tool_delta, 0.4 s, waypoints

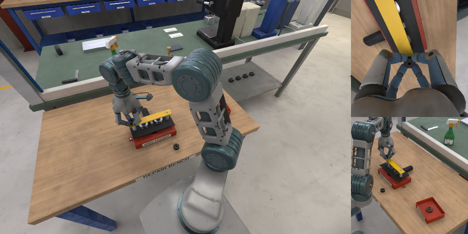R -196 547 443, 0 100 0, -66 0 -75, 22, tips 0 -20 157, 20 0 157, 0 21 157, -21 0 157. Base. Camera 687, 0 76 65, 100 0 0

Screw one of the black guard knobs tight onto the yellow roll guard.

R500500499500500601485t500531480i458500467m500457466r542500468 B500500500
